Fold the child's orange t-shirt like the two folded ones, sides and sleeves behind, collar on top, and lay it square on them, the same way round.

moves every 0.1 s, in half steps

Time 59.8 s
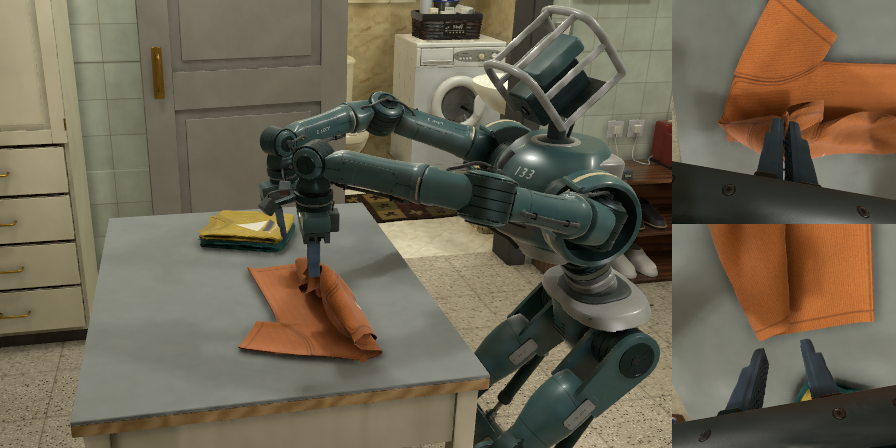C522 R478660640513599504406514469034e529601685 L492648562500600501487499599004e562602535

L520466505500490500500
L524468505500488500500
L526468508500488500500
L528470508500488500500
L529472510500488500500
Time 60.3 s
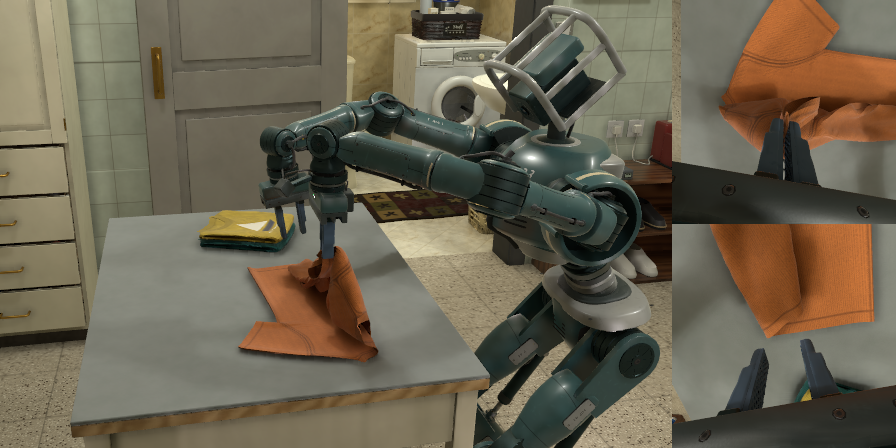C522 R478660640513599504406514469034e529601685 L498639564499600500476499597004e566597533

L531476510500488498500
L532480508500488498500
L532484508500490500500e521482487
L531486510500494500500
L533486510
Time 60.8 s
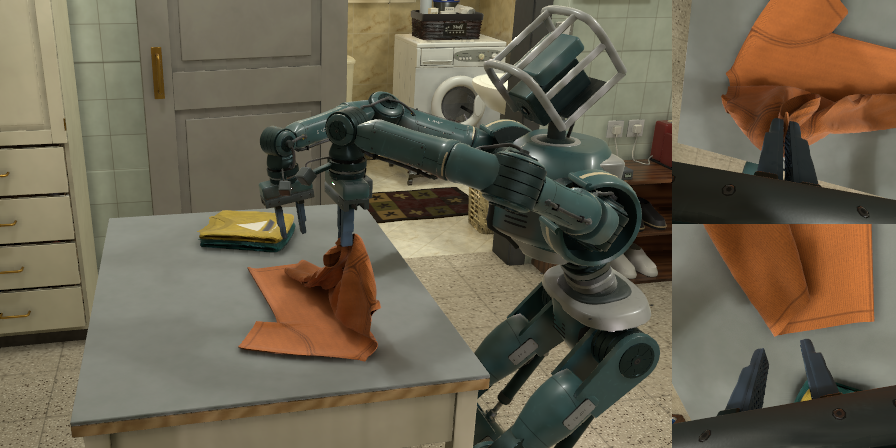C522 R478660640513599504406514469034e529601685 L506634566499600500468500595004e571593529

L533490510
L535490512
L537490512
L539492512
L539494512
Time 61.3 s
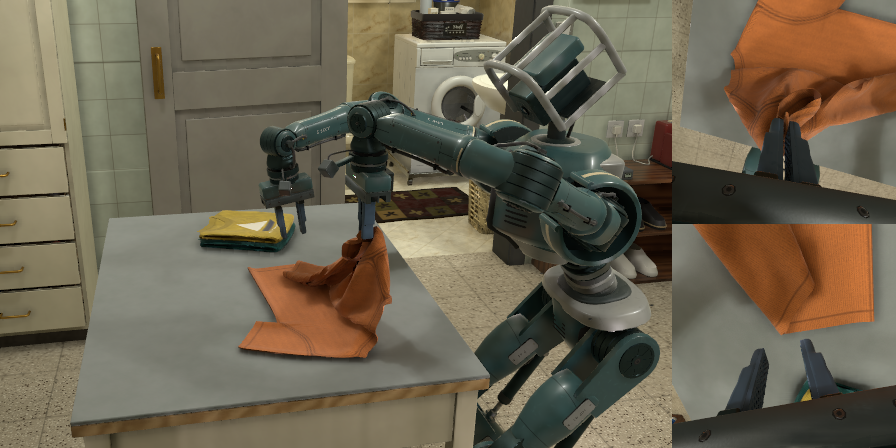C522 R478660640513599504406514469034e529601685 L516632569499600500468500595004e576591525

L541494515
L541496515
L539498514
L525498510
hold
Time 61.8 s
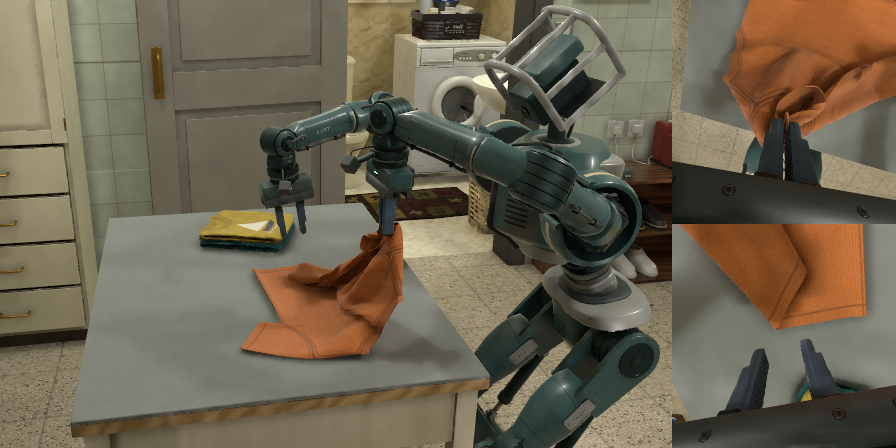C522 R478660640513599504406514469034e529601685 L525631572499600500469500595004e580590522

hold
hold
hold
hold
hold
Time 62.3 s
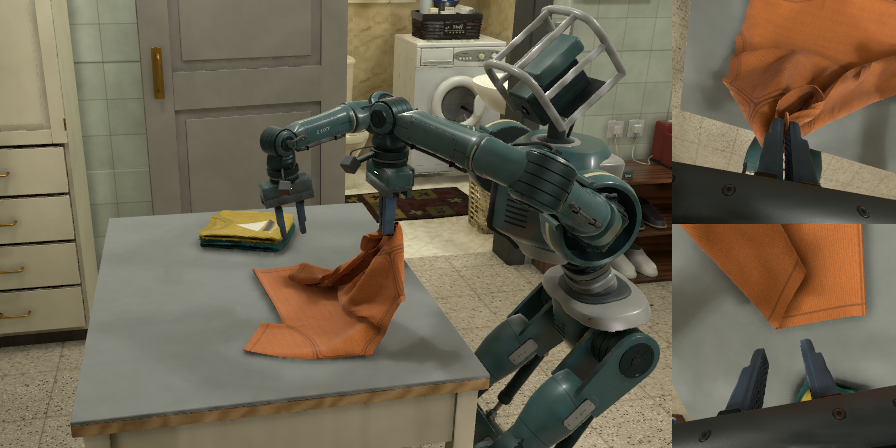C522 R478660640513599504406514469034e529601685 L525631572499600500469500595004e580590522

hold
hold
L514508505
L526516508
L529520510
L529520510
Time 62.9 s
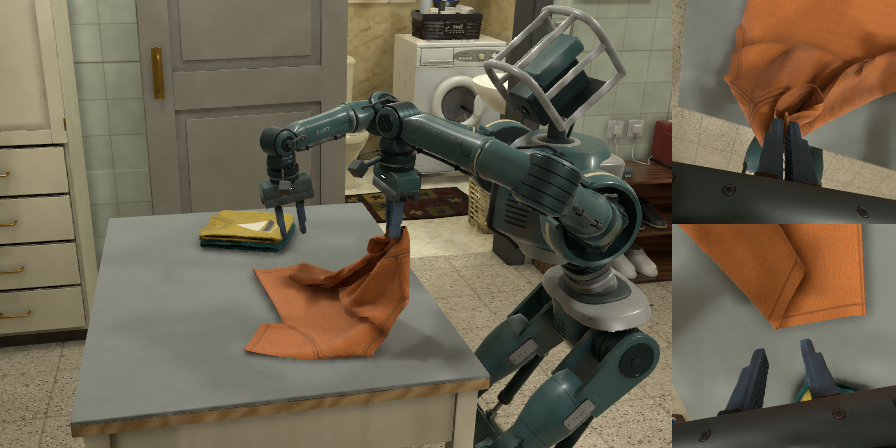C522 R478660640513599504406514469034e529601685 L529634574499600500468500595004e581591521

L527520510
L528520508
L526522508e510500493
L525522510
L525520510
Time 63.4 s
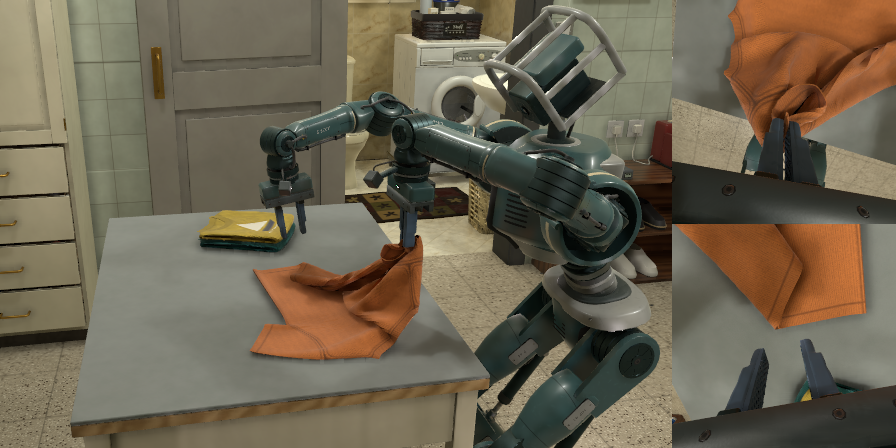C522 R478660640513599504406514469034e529601685 L535640576499600500469500595004e584592518

L524522507
L522524507
L522524507
L522524507
L520524505
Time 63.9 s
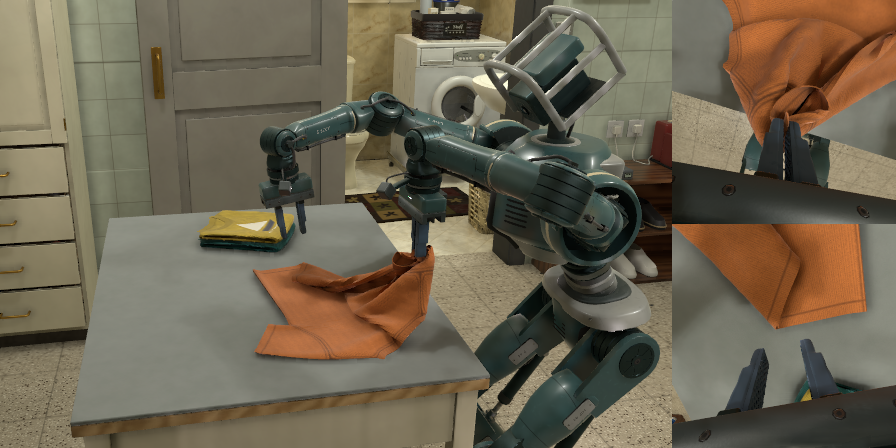C522 R478660640513599504406514469034e529601685 L541646578499600500469500595004e585594516

L518526505
L518526507
L518526507
L516526505
L516526505
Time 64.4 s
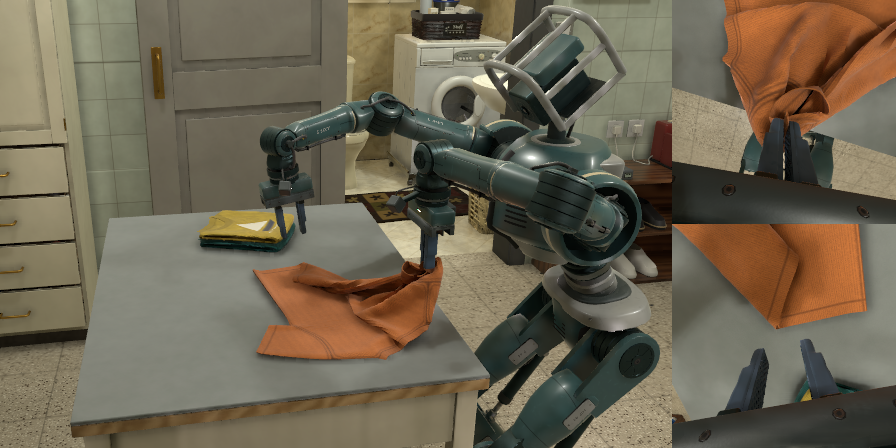C522 R478660640513599504406514469034e529601685 L546653580499600500469500595004e585596515

L516524505
L514524505
L514524505
L512522503
L512520503
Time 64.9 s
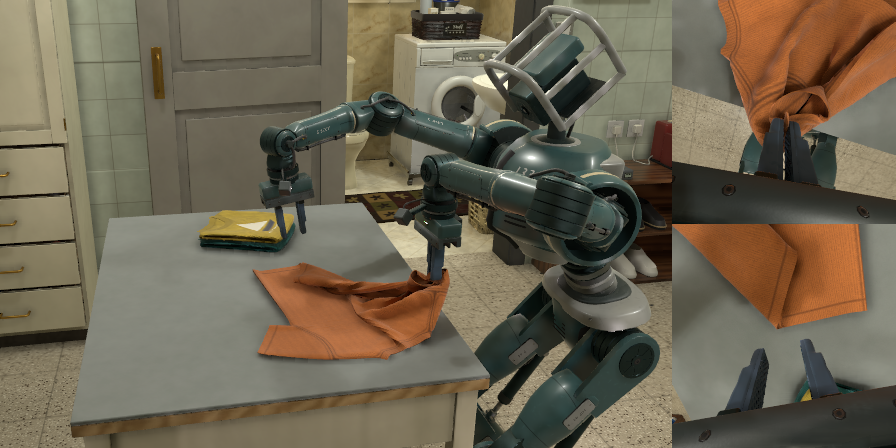C522 R478660640513599504406514469034e529601685 L549659581499600500469500595004e585598514

L510520505e498500500
L512522505e498500502
L512520505
L512520503
L512518503
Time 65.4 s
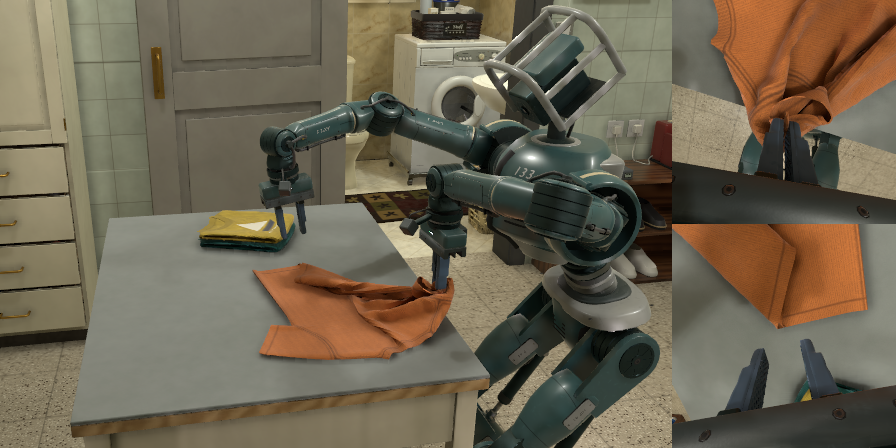C522 R478660640513599504406514469034e529601685 L552665582499600500469500595004e585599514

L512518505
L514518505
L514518505
L514516505
L514514505
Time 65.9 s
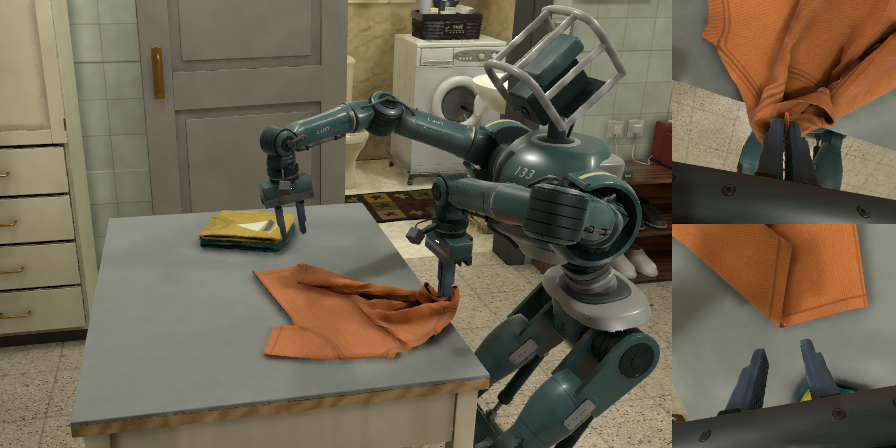C522 R478660640513599504406514469034e529601685 L556669583499600500469500595004e584601514

L510510503
hold
hold
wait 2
L496510500
L492518498
